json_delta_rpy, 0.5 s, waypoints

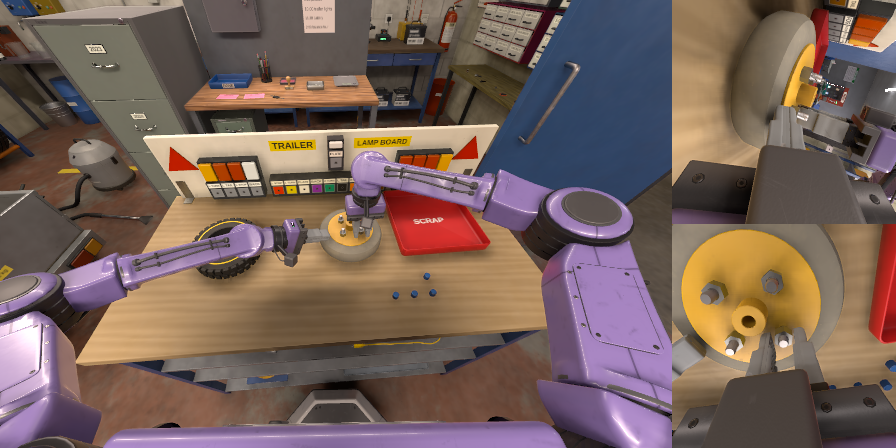R 541 -80 77, 0 0 -100, 10 -100 0, 22. L 538 27 67, 37 -85 -36, 14 -34 93, 0. Base. Head -1 48. Camera 127 -1 570, 67 -1 -74, -1 -100 0

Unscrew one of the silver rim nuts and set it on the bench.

{"right": {"position": {"x": 2.2, "y": -1.8, "z": -0.1}, "rotation": {"roll": 0.0, "pitch": 0.1, "yaw": 13.9}, "grip": 0.00}, "left": {"position": {"x": -0.2, "y": 0.2, "z": -6.2}, "rotation": {"roll": 1.1, "pitch": 1.0, "yaw": -0.5}}, "base": {"forward": -0.1, "left": 0.0, "turn_left": 0.0}}
